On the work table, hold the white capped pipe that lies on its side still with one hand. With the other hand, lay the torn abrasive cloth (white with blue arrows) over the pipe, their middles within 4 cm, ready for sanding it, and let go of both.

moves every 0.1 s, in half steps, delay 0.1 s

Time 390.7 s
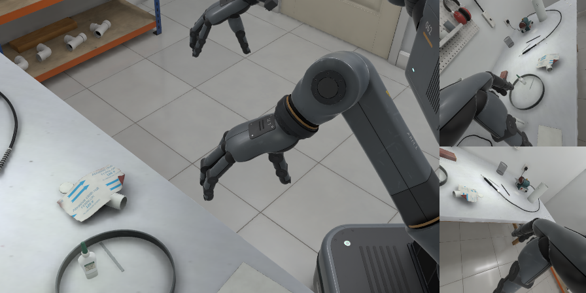C543 R502660508499600500400499499096t517487622i529606624m506607625r482607621e574633581 L512644388501600501600499501096t517513622i529394623m506393625r482393621e594655353

hold
R500504500 L500504500
R500514500e500514500 L500514500e500514500
R500528500e500530500 L500528500e500530500
R500540500e500540500 L500542500e500540500
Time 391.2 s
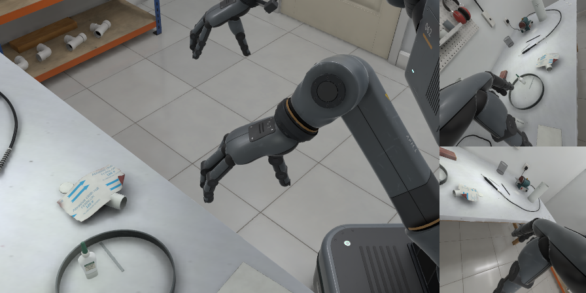C543 R502662508499600500400499499096t517487622i529606624m506607625r482607621e574634581 L512646388501600501600499501096t517513622i529394623m506393625r482393621e594656353

R500550500e501544501 L500550500e503546500
R500550500e501544501 L500550500e503546500
R500542500e500542500 L500542500e500542500
R500540500e500542500 L500542500e500542500
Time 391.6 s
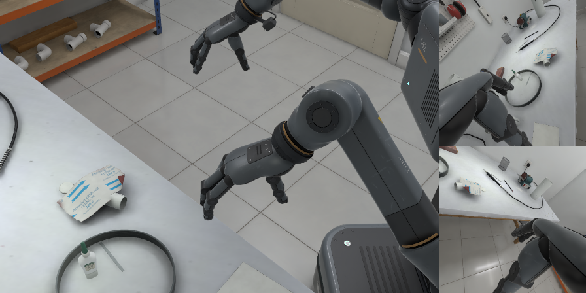C543 R502673508499600500400499499096t517487622i529606624m506607625r482607621e574644581 L512657388501600501600499501096t517513622i529394623m506393625r482393621e595666353

R500540500e500542500 L500540500e500542500
R500540500e500540500 L500540500e500540500
R500540500e500540500 L501540501e500540500
R500540500e500540500 L501540501e500540500
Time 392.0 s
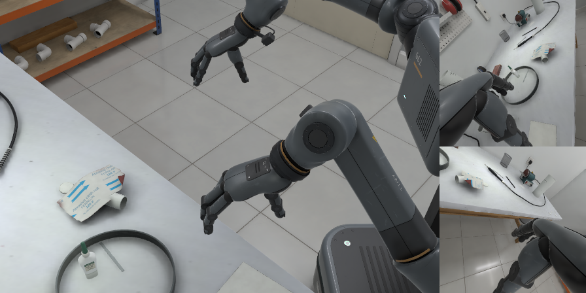C543 R502681508499600500400499499096t517487622i529606623m506607625r482607621e574653581 L511665388501600501600499501096t517513622i529394623m506393625r482393621e595675353

R500540500e500540500 L500538500e500540500
R500538500e500540500 L500536500e500538500
R500532500e500536500 L500532500e497536500
R500522500e499530499 L500522500e494528500
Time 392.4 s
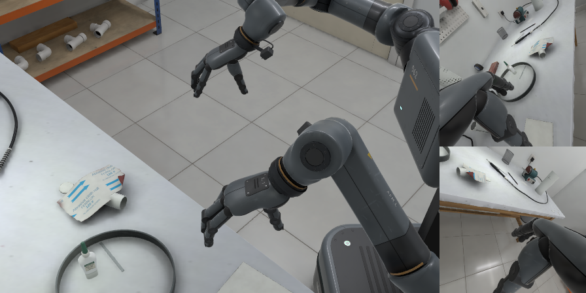C543 R502690508499600500400499499096t517487622i529606624m506607625r482607621e574662581 L512673388501600501600499501096t517513622i529394623m506393625r482393621e595684353

Re499516499
hold
hold
R503502500
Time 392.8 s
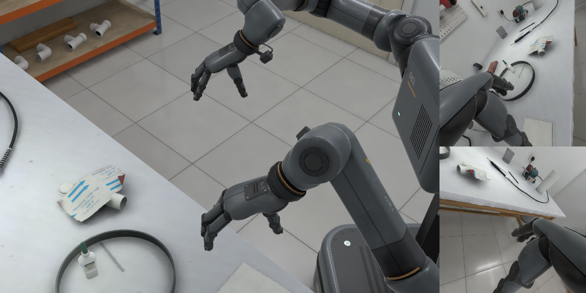C543 R502692508499600500400499499096t517487622i529606624m506607625r482607621e574666581 L512676388501600501600499501096t517513622i529394623m506393625r482393621e594687353

L500502500
hold
Lm500508500r500502501
Lm500530495r502525501
Lm500552475r505554485
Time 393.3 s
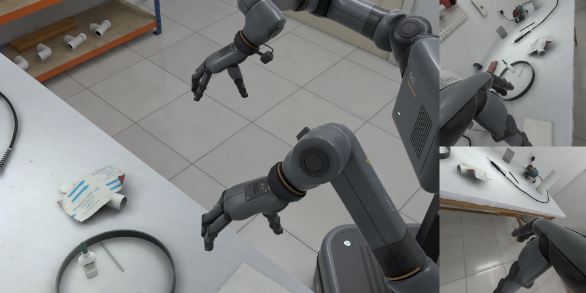C543 R502692508499600500400499499096t517487622i529606624m506607625r482607621e574666581 L512676388501600501600499501096t517513622i529394623m506395625r482393621e594687353

Li500501500m500551455r504558459
Lm500529458r502537448
hold
hold
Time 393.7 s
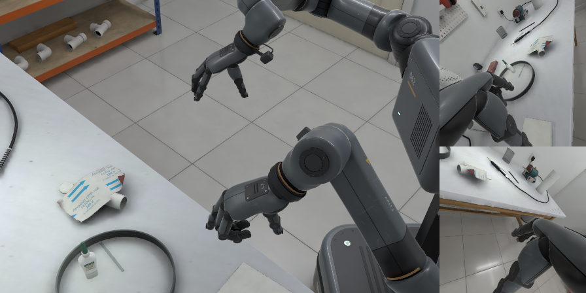C543 R502692508499600500400499499096t517487622i529606624m506607625r482607621e574666581 L512676388501600501600499501072t517513622i529395624m506452590r487455593e594687353

Lr500500495
R499500499t500503501i500497501m500497500r500497500 L499500501501498501500t500497501i499508501
R490498490499496504500t500508502i499492501m500491500r501491500 L489500509504494504500t500492502i499514502e501486496
R481498479496492510500t500511501i499489501m500488500r501488500 L478502517509486506500t500488502i499515501e501478493
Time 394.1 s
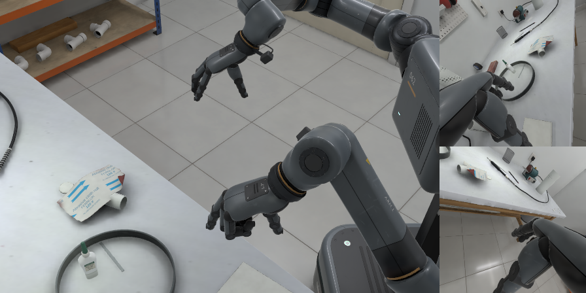C543 R502692508499600500400499499096t517488622i529605624m506606625r482606621e574666581 L511676388500600501600500502069t517512622i529397624m506456575r487459567e594688353

R473498468495490517500t500511501i499488500m500488500r501489500 L465506525511478508500t500490501i500506500e490490502
R465498461493488521500t500511500i499489500m500488500r501488500 L457510530516474510500t500490500i500504500
R461500457492486523500t500511500i499489500m500488500r501488500 L452510535519472512500t500497500i500505500m500500499
R460502455492484523500t500511500i499488500m500488500r501488500 L452512535517472514500t500486501i498517500m500500497r500500497
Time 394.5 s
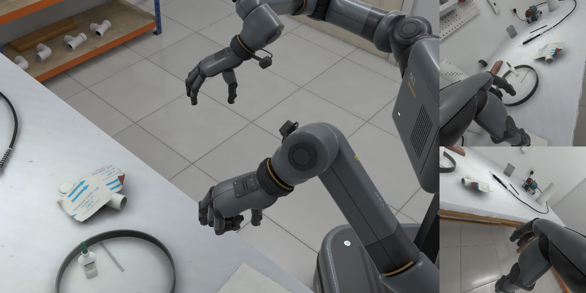C543 R496692501488599497401488492073t517501624i528590625m506591625r483591621e572668579 L504677393494599509598504517049t517499624i527410625m506456575r487459567e592685353

R461500457492486523500t500511500i499489500m500488500r501488500 L454512536517472514500t500498500i500499500m500501500r500501500
R463500458492486523500t500510500i499490500m500489500r501490500 L452512535519472512500t500491500i500505500m500501500r500500499
R463502458492486523500t500509500i500495500m500495500r500495500 L454512533517472511500t500504499i501492500m500500502r500500501
R461504460492486523500t500499500m500499500r500497500 L455512535516472512500r500500501
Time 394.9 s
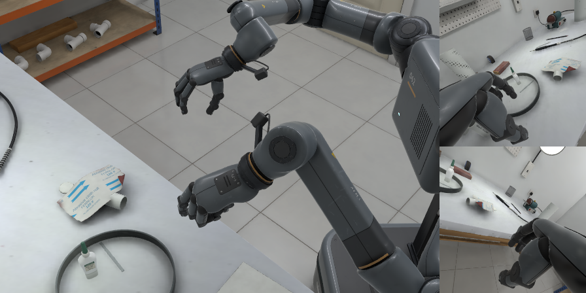C543 R487692491473596489406471482044t517515624i526576625m506576625r485576621e569672576 L493680402482596520592509539038t517491624i527417625m506457574r487460566e585689358

R461504460492486523500t500508499i499493499m500496499 L455514535517472514500
R461504460490486521500t500502500i500498500m500498500 L455516535519472512500
R460506458492486523500t500507499i500496500m500498500 L455516535517472511500
R460508458492486523500t499500500i500502500m500501500 L454518533516472512500
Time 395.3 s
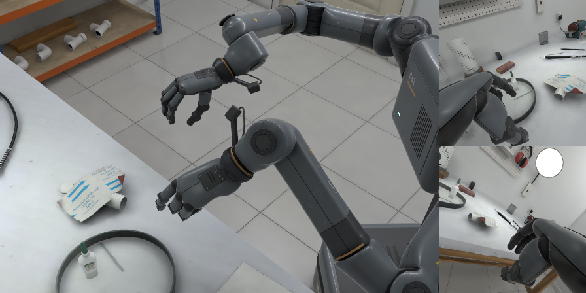C543 R477692482460589480414455474033t517522624i526570624m506572624r485573621e566676572 L483682410469591528580510559044t517495624i527413625m506456575r487460567e578693365

R461508460492486523500t500499500 L454518533516472512500
R461510462492486523500 L455520535517472511500
R460512461490486521500t500499500 L455522535519472512500e472524551
R460514461490486521500 L455526532517470514500
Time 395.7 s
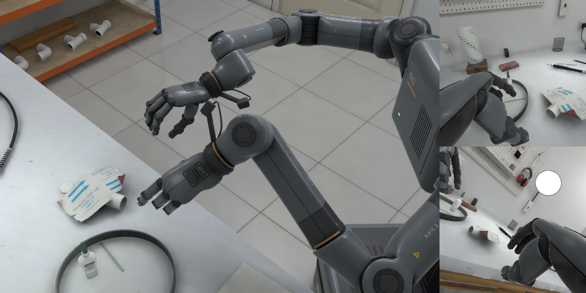C543 R468693472448580470426440468034t517522623i526572624m506573624r485573621e563681566 L472686417456584530565507576044t517495624i527413625m506456575r487460567e571696374

R458518462492486523500 L455528532516470512500
R458520465492488523500 L458530529517472511500
R467520471492490520500 L466530523514476511500
R474520478493490516500 L475526517511482508500
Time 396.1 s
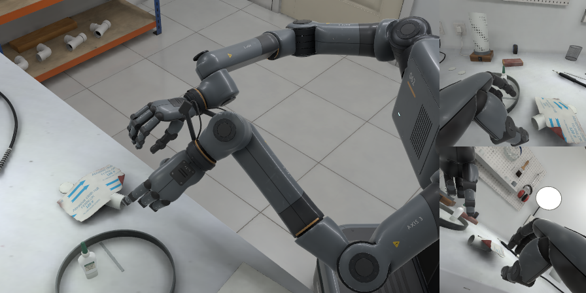C543 R459697464440569460441428465034t517521623i526572624m506573624r485573621e559686559 L462692424442576530546501589044t517495624i527413625m506456575r487460567e566700386

R481516485496492510500 L485520510509488506500
R489508492497496509500 L492516506504492504500
R496504496 L496508501503494503500
L499502501501498501500
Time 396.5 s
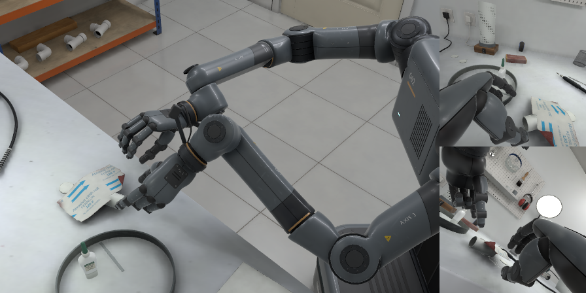C543 R454700460436562454450421464034t517521623i526572624m506573624r485573621e558687554 L458696427435571528537497593044t517495624i527413625m506456575r487460567e565702391

hold
hold
R489506492 L493510504t500497500i500502500
R477512481499500501500 L483522509t500495500i500503500
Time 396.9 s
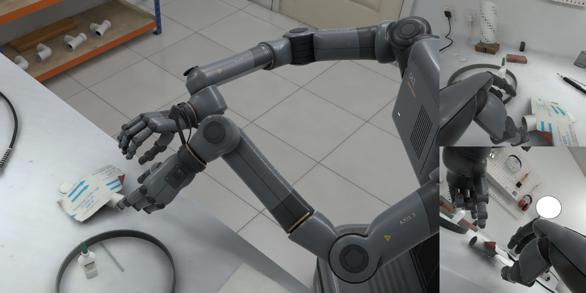C543 R454700459436561454450421464034t517521623i526572624m506573624r485573621e558688554 L457697427435571528536496593044t517495624i527413625m506456575r487460567e565703391

R467512471 L475530512
R463510469499500501500 L475534512t500497500i500503500
R466504472497500503500 L478532512t500498500i500503500
R470504476 L480526509t500498500i500504500
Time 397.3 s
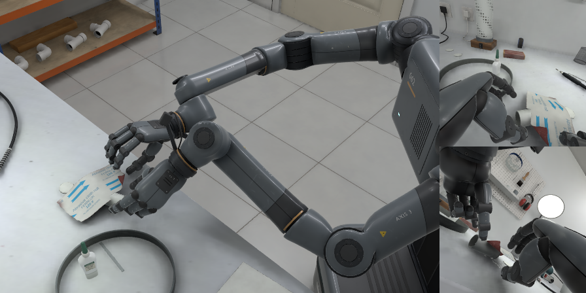C543 R446703453435560453451420465034t517521623i526572624m506573624r485573621e554685545 L452704430435571528536496593037t517490624i527416625m506456575r487460567e564703395

R479502482 L486518506500500500500t500498500i500504500e496494504
R486500489 L493512504t500497500i500504500
L499506501i500505500
Lt500497500i500505500
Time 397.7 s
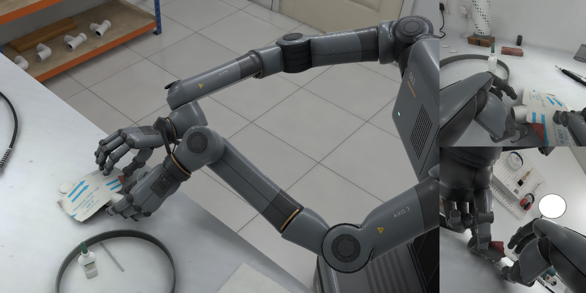C543 R442703450435559453452420465034t517521623i526572624m506573624r485573621e551682537 L449708431435571528536496593032t517487624i526421625m506456575r487460567e563702396

R500498500499500501500 L500500500t500497500i500506500
Lt500496500i500506500
Lt499496500i499507500
Lt499496500i499507500
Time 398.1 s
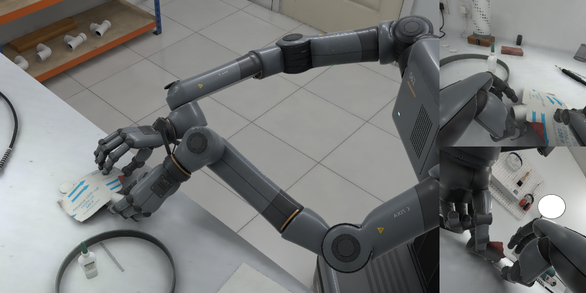C543 R442703450435559452452419466034t517521623i526572624m506573624r485573621e551683537 L449708431435571528536496593026t517484624i526428625m506456575r487460567e563702396

Lt500496500i500507500
Lt500495500i499507500
Lt500495500i499507500
Lt500498500i499504499
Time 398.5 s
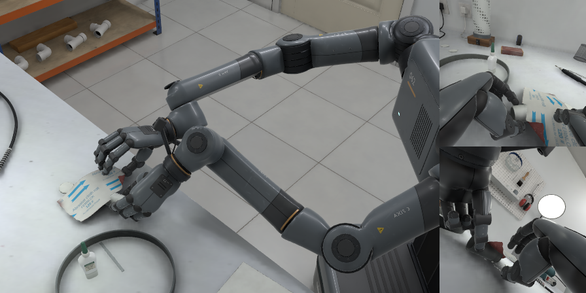C543 R442703450435559452452419466034t517521623i526572624m506573624r485573621e551683537 L449708431435571528536496593017t517480624i525436626m506456575r487460567e563702396

Lt501494499i500507497m500500498r500500499
Lt501490498i499510496m500500497r500500497
Rt500503500i500498500m500498500r500497500 Lt501488497i499510496m500500497
Rt500505500i500496500m500496500r500495500 Lt501487498i499511497m500500497r500500497
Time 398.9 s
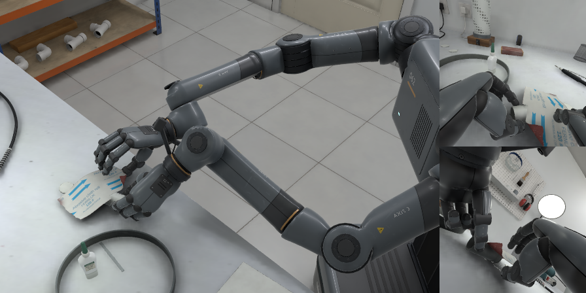C543 R442703450435559452452419466034t517521623i526572624m506573624r485573621e551683537 L449708431435571528536496593016t516479624i525438625m506456573r487460565e563702396

R500500500i500496500m500496500r500495500 Lt502488498m500500497r500500497
Rt500504500i500496500m500496500r500495500 Lm500500497r500500497
Rt500504500i500496500m500496500r500495500
Ri500496500m500496500r500494500 Li499512496m500500497r500500497
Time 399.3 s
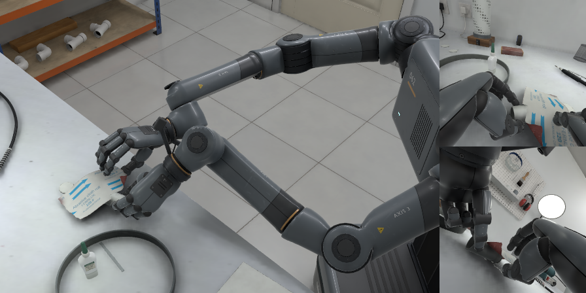C543 R442703450435559452452419466024t517527623i525567624m506568624r486566621e551683537 L449708431435571528536496593015t516478624i525438625m506456569r487460561e563702396

Rt500503500i500496500m500496500r500494500
Rt500504500i500496500m500496500r501494500 Lm500500497r500499497
Rt500504500i500496500m500496500r501494500
Rt500504500i500496500m500496500r501494500 Lm500500497r500499499
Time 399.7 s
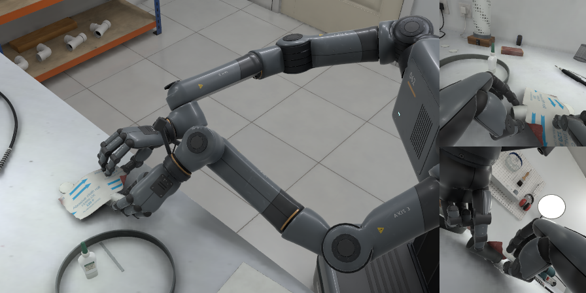C543 R442703450435559452452419466016t517530623i525562625m506563624r486560621e551683537 L449708431435571528536496593015t516478624i525438625m506456567r487460558e563702396

Rt500504500i500495500m500496500r501494500
Rt500504500i500495500m500496500r501494500 Lm500499498r500499499
Rt500504500i500495500m500495500r501494499
Rt500504500i500495500m500495500
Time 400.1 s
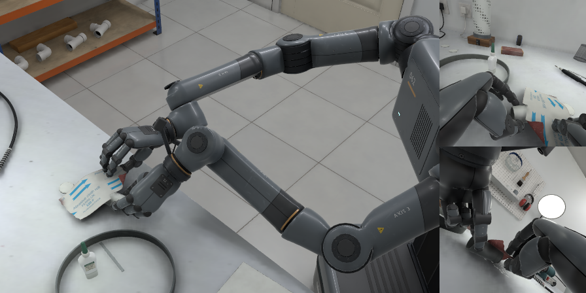C543 R442703450435559452452419466005t517536624i524556625m506557624r487551622e551683537 L449708431435571528536496593015t516478624i525438625m506455563r487458557e563702396

Rt500505500i499495500m500495500r500497500
Rt500505500i499494499m500495500
Rt500506500i499494499m500495500
Rt500507500m500495500
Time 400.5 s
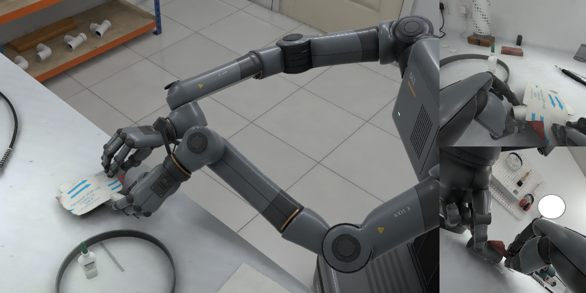C543 R442703450435559452452419466000t517538624i524553625m506552625r487548621e551683537 L449708431435571528536496593015t516479624i525438625m506455563r487458556e563702396

Rt501508498m500498499
Rt502517494i499489496m500494497
Rt503524491i499484494m500492496
Rt503525490i499484494m500491496
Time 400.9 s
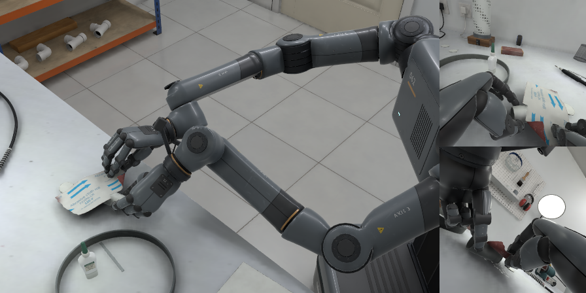C543 R442703450435559452452419466000t517539625i524552625m506551625r487547621e551683537 L449708431435571528536496593015t516479624i525438625m506455563r487458556e563702396

hold
hold
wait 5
R500490500
R500476500500498500500
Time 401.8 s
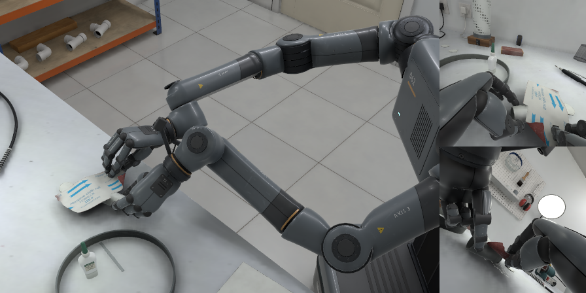C543 R442703450435559452452419466000t516539625i524550625m506550625r487547621e551683537 L449708431435571528536496593015t516479624i525438625m506455563r487458556e563702396

R500460500500490500500t503526490
R499452501499480501500
R499454504499480501500
R497466506500484500500
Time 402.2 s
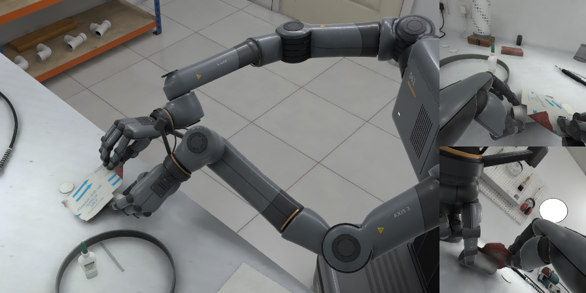C543 R442695450438558447456418463000t516539625i524550625m506550625r487547621e549672537 L449708431435571528536496593015t516478624i525438625m506455563r487458556e563702396

R499484504500490500500
hold
R500500500
hold
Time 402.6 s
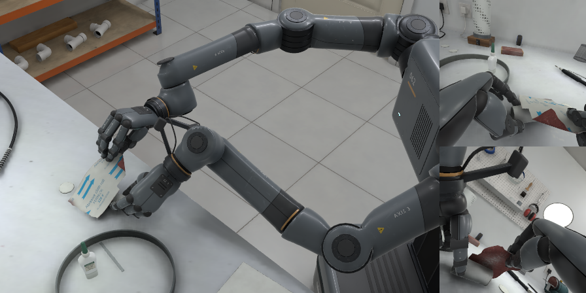C543 R442690450442558442459418459000t515539625i524550625m506550625r487547621e549664535 L449708431435571528536496593015t516479624i525438625m506455563r487458556e563702396

hold
Lt503488498r500499500
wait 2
Lt501488498i499513496
R499500501499498501500e501496493
R499498501496494504500
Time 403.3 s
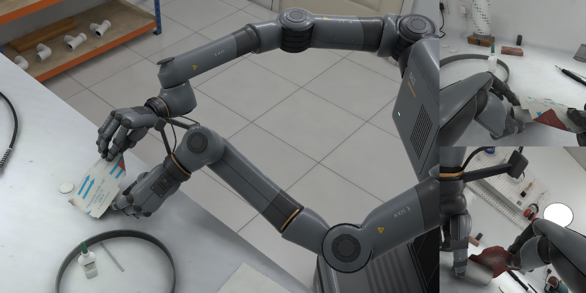C543 R442690450442558442459418459000t515539625i524550625m506550626r487547621e549664535 L449708431435571528536496593015t516479624i525438625m506455563r486457556e563702396

R499494501493490507500
R497494503490488507500
R496494504489488509500
R496494504489488509500
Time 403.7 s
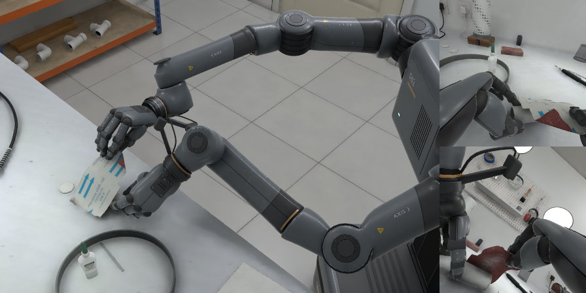C543 R441689451444552436465415461000t515539625i524550625m506550625r487547621e548666533 L449707431435571528536496593015t515479624i525439625m506455563r486457556e563703396

R499504501493490507500
R500518500497494503500
R500532500500498500500
R499542499503500497500
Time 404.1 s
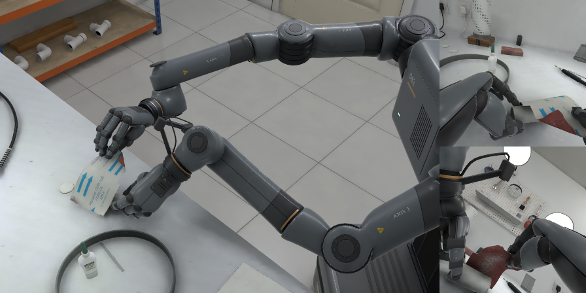C543 R441690451446546429472411463000t515539625i524550625m506550625r487547621e548669528 L449707431435571528536496593015t515479624i525439625m506455563r486457556e563703396

R499544499503498497500
R499538499
R499530499501500499500
R500522500
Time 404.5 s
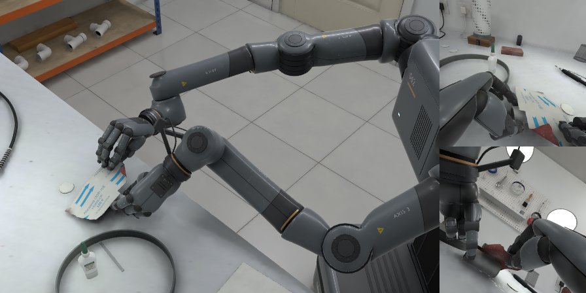C543 R441699451448548429472412462000t515539625i524550625m506550625r487547621e549674522 L449707431435571528536496593015t515479624i525439625m506455563r486457556e563703396

R500514500501500499500
hold
hold
hold
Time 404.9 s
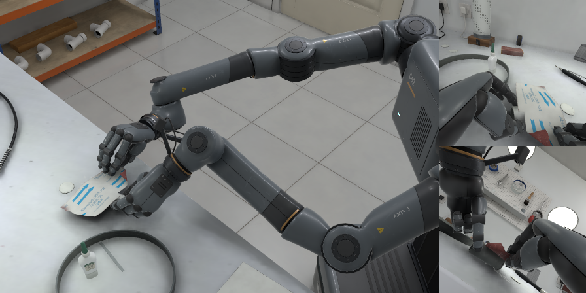C543 R441702451448549430471413461000t515539625i524550625m506550625r487547621e549675520 L449707431435571528536496593015t515479624i525439625m506455563r486457556e563703396

hold
Rt504525490
Rt503516494i500495498m500499498r500506500
Rt502499498i501508500m500510499r499513500
Rt502486499i502517501m500517500r498520500
Rt502484499i502518500m500516500r499516500
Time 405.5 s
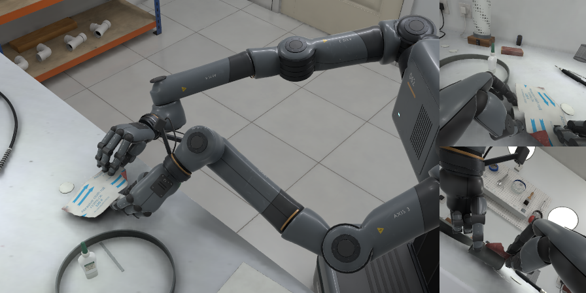C543 R441702451448549430471413461000t515539624i524551625m506553625r487553621e549675520 L449707431435571528536496593015t515479624i525439625m506455563r486457556e563703396

Ri501515499m500511500
Rt500495500i501506500m500504500
Ri500501500
hold
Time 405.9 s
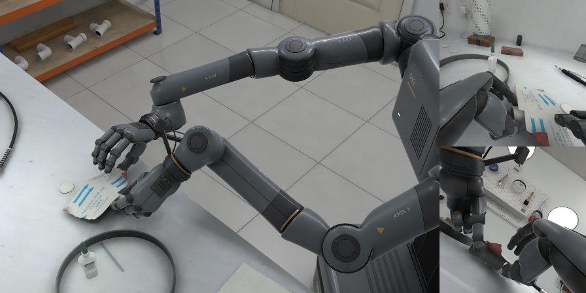C543 R441702451448549430471413461029t517524624i526570625m506569625r485569621e549675520 L449707431435571528536496593015t515479624i525439625m506455563r486457556e563703396

hold
hold
R506502508
R513504521
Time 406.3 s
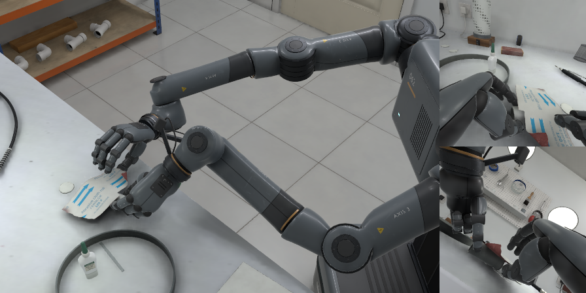C543 R441702451448549430471413461028t517524624i526569625m506569625r485569621e549675520 L449707431435571528536496593015t515479624i525439625m506455563r486457556e563703396

R520504534e498490571
R527500541e504482579
R535490550503502500500e511478597
R542480557504504499500
